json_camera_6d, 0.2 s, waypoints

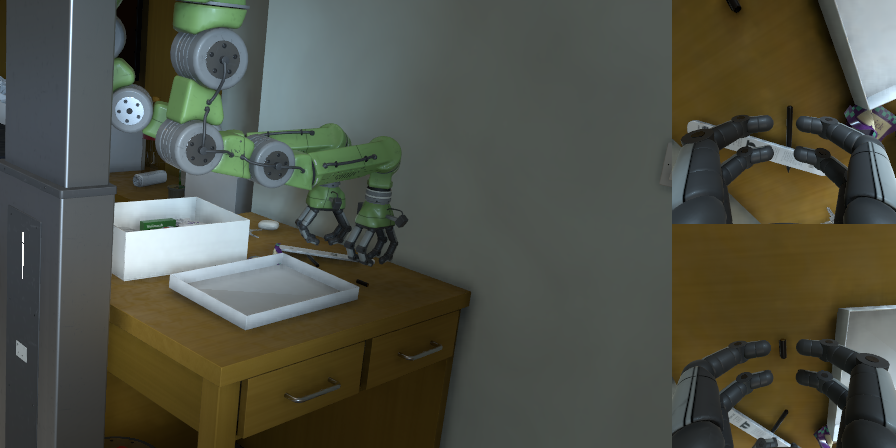R 78 91 1871, -11 96 25, -70 10 -71, 24, tips 18 -20 130, 18 20 131, -18 20 131, -18 -20 131. L -36 48 1995, -11 96 25, -95 -2 -31, 22, tips 18 19 131, 18 -18 131, -18 -18 131, -18 19 131. Base. Camera 603, 11 -96 -25
{"right": {"position": [0.078, 0.091, 1.871], "rotation": [0.708, 0.252, -0.659, -0.697, 0.104, -0.709], "gripper": 0.024, "thumb": [0.018, -0.020, 0.130], "index": [0.018, 0.020, 0.131], "middle": [-0.018, 0.020, 0.131], "ring": [-0.018, -0.020, 0.131]}, "left": {"position": [-0.036, 0.048, 1.995], "rotation": [0.296, 0.269, -0.917, -0.949, -0.024, -0.313], "gripper": 0.022, "thumb": [0.018, 0.019, 0.131], "index": [0.018, -0.018, 0.131], "middle": [-0.018, -0.018, 0.131], "ring": [-0.018, 0.019, 0.131]}, "base": [0.000, 0.000, 0.000]}

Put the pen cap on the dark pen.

{"right": {"position": [0.068, 0.122, 1.886], "rotation": [0.709, 0.252, -0.659, -0.697, 0.106, -0.710], "gripper": 0.025, "thumb": [0.018, -0.020, 0.131], "index": [0.018, 0.020, 0.131], "middle": [-0.018, 0.020, 0.131], "ring": [-0.018, -0.020, 0.131]}, "left": {"position": [-0.048, 0.078, 2.007], "rotation": [0.312, 0.270, -0.911, -0.944, -0.021, -0.330], "gripper": 0.021, "thumb": [0.018, 0.019, 0.131], "index": [0.018, -0.019, 0.131], "middle": [-0.018, -0.019, 0.131], "ring": [-0.018, 0.019, 0.131]}, "base": [0.000, 0.000, 0.000]}
